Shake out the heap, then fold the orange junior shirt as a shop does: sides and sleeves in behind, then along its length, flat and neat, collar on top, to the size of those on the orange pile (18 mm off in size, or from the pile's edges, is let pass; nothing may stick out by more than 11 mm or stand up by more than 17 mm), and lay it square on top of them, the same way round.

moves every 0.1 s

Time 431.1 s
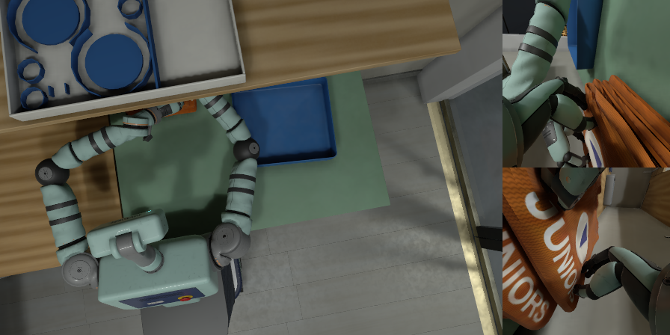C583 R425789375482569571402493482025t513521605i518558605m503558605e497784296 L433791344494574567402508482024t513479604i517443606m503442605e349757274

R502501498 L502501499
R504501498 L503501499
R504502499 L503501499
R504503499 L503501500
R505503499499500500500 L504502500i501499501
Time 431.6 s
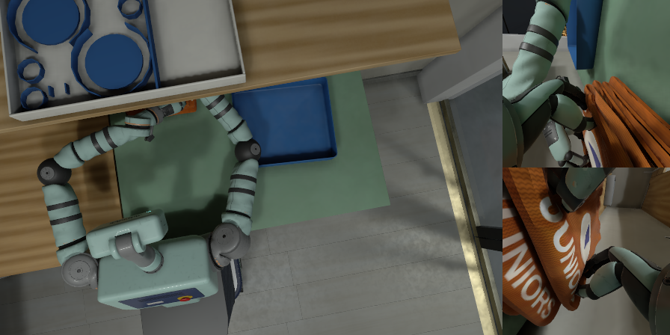C583 R426790375482569571402493482024t513521605i518558605m503558605e498785296 L434791344494574567402508482024t513479604i517443604m503442605e351757275

R506503499 L504502499t500497500
R505503499 L504502500t501493499i500501500m500502500
R504503499 L504502500t501488497i500504499m500504499
R504503499 L504502500t501491498i500502499
Ri500499500 Lt501496499
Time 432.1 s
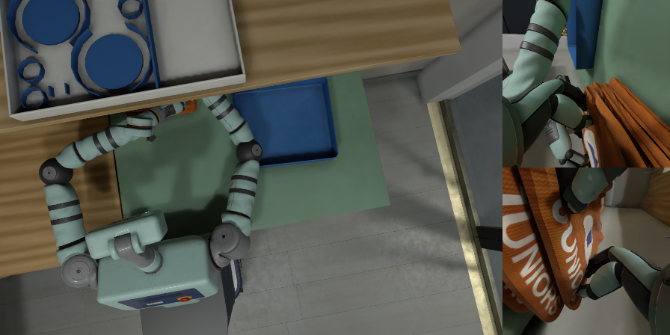C583 R428791375482569570402493482024t512522604i518559606m503558605e500786295 L435792344494574567402508482013t512472603i517447604m503445604e352758275

R503502500 Lt501501501i500498501m500500501
Ri500498499 L502501499t501502501
Lt501502501i501497502
Rt502498500
Li501498501m500501500
Ri500498500
hold
Rt502497501i500497500
Re504489502
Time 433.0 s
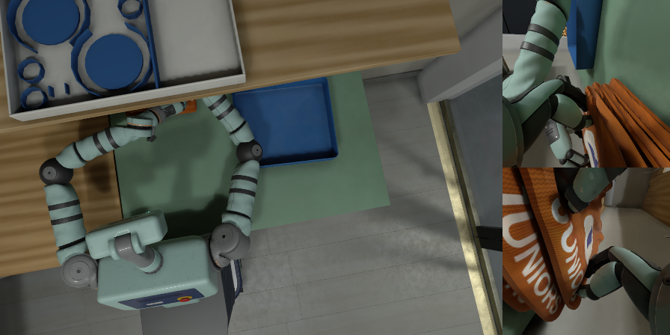C583 R428792375482569570402493482024t512521604i517558605m503558605e500786295 L435792344494574567402509482014t512473604i517447604m503446605e352758275

R502501499e510478502
Re509476502
Ri501497500e506476502
Re504476501
Re501476501
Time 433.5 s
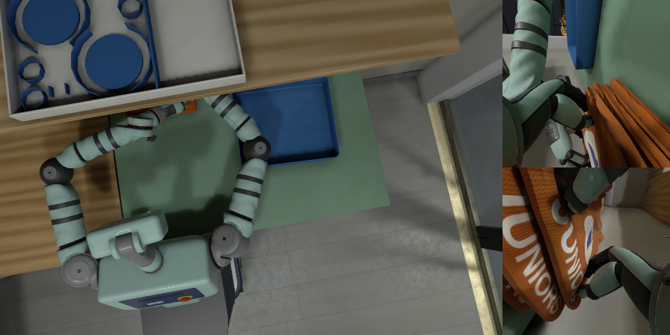C583 R428792375482569570402493482024t512521605i517558606m503558605e506773295 L436792344494574567402508482014t512474604i517448604m503446605e352758275

Rt503498500e499477501
Ri501498499e498485501
R502501500
hold
hold
Rt502497501
hold
Ri500497499
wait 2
